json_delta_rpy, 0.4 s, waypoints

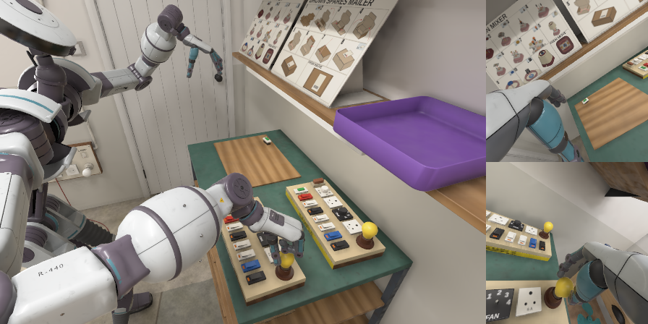R 661 -497 127, 10 -6 -99, 86 -49 12, 7, tips -1 38 153, 45 77 154, 8 56 87. L 610 330 412, 0 0 -100, -100 0 0, 119, tips 22 14 152, 30 -130 154, 6 -130 154. Base. Camera 431 -898 727, 23 80 -55, 96 -29 -2

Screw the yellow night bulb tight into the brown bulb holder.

{"right": {"position": {"x": 0.0, "y": 0.0, "z": 0.1}, "grip": 0.00, "thumb": {"thumb_x": 10.1, "thumb_y": 2.8, "thumb_z": 0.0}, "index": {"index_x": -6.9, "index_y": -2.6, "index_z": -0.6}, "middle": {"middle_x": 0.0, "middle_y": 0.0, "middle_z": -0.7}}, "left": {"position": {"x": -0.1, "y": 0.0, "z": 0.3}}, "base": {"forward": 0.1, "left": 0.0, "turn_left": 0.0}}
